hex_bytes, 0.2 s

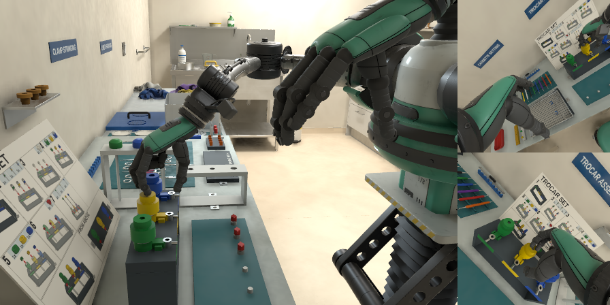R -122 298 670, -7 100 -2, -92 -7 -38, 44, tips 15 17 125, 24 76 124, 6 76 124, -10 40 66, -21 40 59. L 116 103 393, 0 100 0, 99 0 11, 96, tips 15 12 123, 21 -106 124, 4 -106 125, -13 -107 122, -28 -104 102. Base. Camera 483, 1 32 95, 100 -2 0

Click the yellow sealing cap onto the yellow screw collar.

7FF80180E80080080088F800800800800800800800800800800800800800800800800800800800800800000800800800800800800800800800800800800800800800800800800
